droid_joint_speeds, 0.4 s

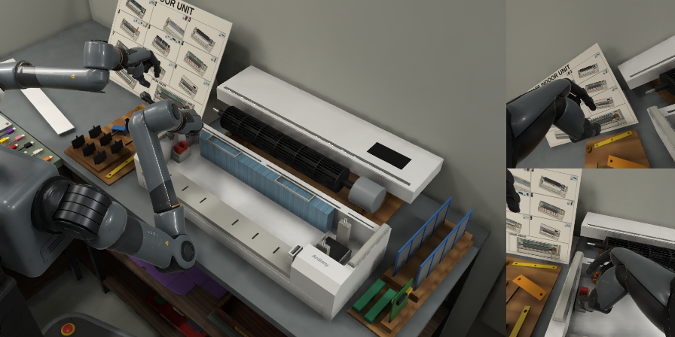R joints 20 28 -13 132 19 -102 71, 544 -179 146, 17 41 -90, 88 -47 -4, 28, tips 17 15 124, 26 77 125, 6 44 74, -13 40 66. L joints 79 42 -62 109 39 -83 81, 627 -39 245, 27 -10 -96, -96 4 -28, 13, tips 17 -25 123, 25 -65 124, 6 -44 74, -13 -40 66. Torso joints 554. Base. Camera -474 -869 1165, 66 30 -69, 41 -91 0

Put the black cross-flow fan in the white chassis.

[0.04, 0.00, 0.02, -0.01, 0.02, -0.05, -0.01, 0.70, 0.000, 0.000, 0.000, 0.000, 0.000, 0.000, 0.000, 0.000, 0.003, 0.000, 0.000, 0.000, 0.02, -0.05, -0.02, -0.05, -0.02, 0.01, 0.01, 0.78, 0.000, 0.000, 0.000, 0.000, 0.000, 0.000, 0.000, 0.000, 0.000, 0.000, 0.000, 0.000, -0.004, 0.000, 0.000, 0.000]
